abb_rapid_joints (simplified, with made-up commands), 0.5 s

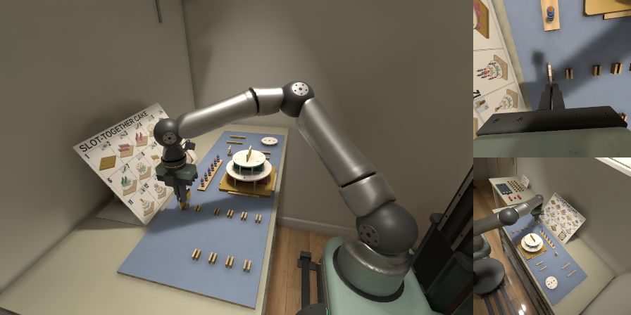R joints 51 52 76 92 -52 77 -56, 581 -56 66, 0 0 -100, -100 5 0, 3. Torso joints 421. Base. Camera 275 419 518, 22 -84 -50, -97 -23 -3
MoveAbsJ [51.3,52.5,75.5,91.9,-51.9,77.2,-55.9], v10, fine, tool0;
g_MoveTo 3.1;
Set_torso [420.9];
Set_base [0.0,0.0,0.0];

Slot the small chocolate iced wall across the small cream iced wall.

MoveAbsJ [61.2,45.2,77.9,94.1,-44.9,78.5,-43.4], v200, fine, tool0;
g_MoveTo 0.3;
Set_torso [420.0];
